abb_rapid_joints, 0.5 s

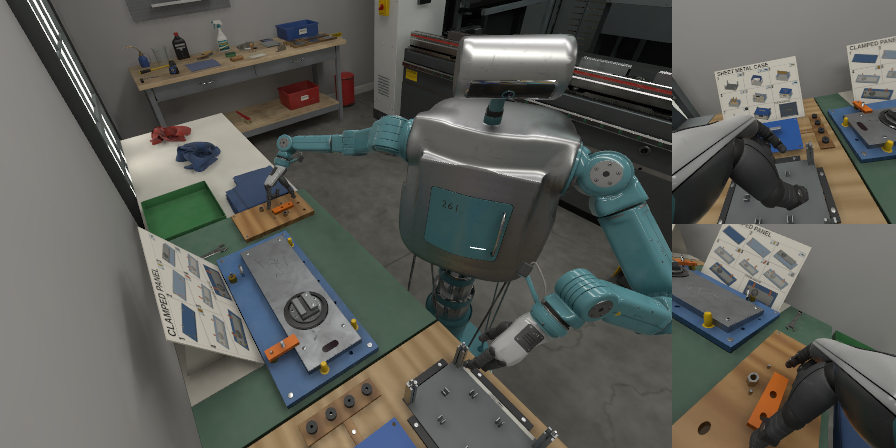R joints -47 39 75 62 100 -76 -49, 65 -695 38, 15 31 -94, 90 -43 0, 69, tips 15 -10 124, 16 103 125, 6 44 74. L joints 37 41 -31 126 53 -75 53, 441 114 173, -10 -49 -87, -98 19 1, 37, tips 15 -11 124, 15 -82 126, 6 -44 74. Torso joints 365. Base. Camera 868 83 828, -64 -42 -65, -50 86 -7
T_ROB_R: MoveAbsJ [-46.5,38.6,75.0,61.8,100.0,-75.7,-49.2], vmax, fine, tool0;
T_ROB_R: g_MoveTo 68.8;
T_ROB_R: Set_thumb [15.1,-10.3,123.5];
T_ROB_R: Set_index [15.7,103.4,124.6];
T_ROB_R: Set_middle [6.0,43.5,74.1];
T_ROB_L: MoveAbsJ [36.8,41.4,-31.5,126.0,53.2,-74.9,53.2], vmax, fine, tool0;
T_ROB_L: g_MoveTo 37.1;
T_ROB_L: Set_thumb [15.1,-10.8,124.4];
T_ROB_L: Set_index [15.2,-82.2,125.5];
T_ROB_L: Set_middle [6.1,-43.6,74.2];
Set_torso [364.7];
Set_base [0.0,0.0,0.0];

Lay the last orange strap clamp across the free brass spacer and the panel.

T_ROB_R: MoveAbsJ [-43.5,39.1,72.3,57.8,99.3,-75.1,-52.4], vmax, fine, tool0;
T_ROB_R: g_MoveTo 55.5;
T_ROB_R: Set_thumb [15.2,-1.3,124.5];
T_ROB_R: Set_index [14.9,95.4,125.5];
T_ROB_R: Set_middle [6.0,43.1,73.7];
T_ROB_L: g_MoveTo 37.3;
T_ROB_L: Set_thumb [14.7,-11.0,124.4];
T_ROB_L: Set_index [16.0,-81.4,125.6];
T_ROB_L: Set_middle [6.1,-43.7,74.7];
Set_base [0.1,0.0,0.0];
